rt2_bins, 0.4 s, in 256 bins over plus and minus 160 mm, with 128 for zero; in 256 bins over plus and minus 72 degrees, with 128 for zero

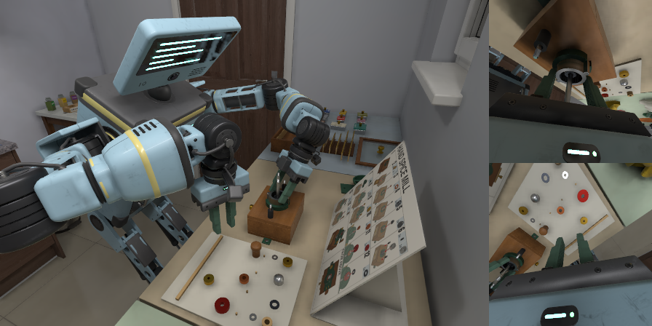R 467 -252 181, 0 0 -100, -50 -87 0, 25. L 509 3 107, -34 -33 -88, 69 -72 0, 52. Base. Camera 704 -645 577, -37 80 -48, 91 41 -3

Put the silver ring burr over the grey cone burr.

0 128 128 128 128 128 128 197 127 128 123 128 127 128 110 128 128 128
